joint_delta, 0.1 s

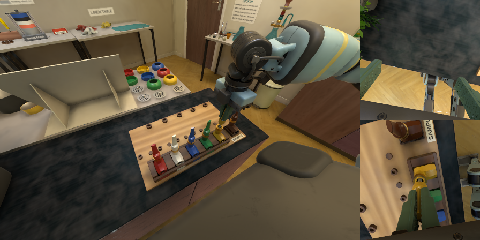R joints 148 71 -103 128 -79 92 -32, 407 -319 159, 0 0 -100, -100 3 0, 6. L joints 153 58 -94 116 113 -101 60, 438 271 261, 0 0 -100, 0 -100 0, 110. Torso joints 277. Base. Head -29 48. Camera 222 -38 466, 59 -32 -74, -48 -88 0

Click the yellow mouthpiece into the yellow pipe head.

R490502496503489491501494
